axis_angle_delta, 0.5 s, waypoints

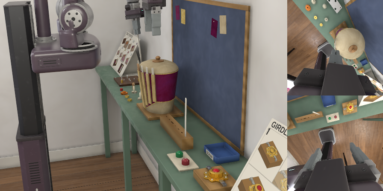R 314 -258 525, 0 0 -100, 0 -100 0, 94. L 412 487 410, 7 -13 -99, 73 -67 14, 1. Base. Camera -20 -1634 726, 20 93 -30, 98 -22 -3

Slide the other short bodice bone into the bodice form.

right position: 0.0 0.0 0.0; rotation: 0.64 -0.77 -0.05 0.1
left position: 0.5 -1.1 -8.5; rotation: -0.97 -0.22 0.06 0.4; gripper: 0.0
base: 0.0 0.0 0.0
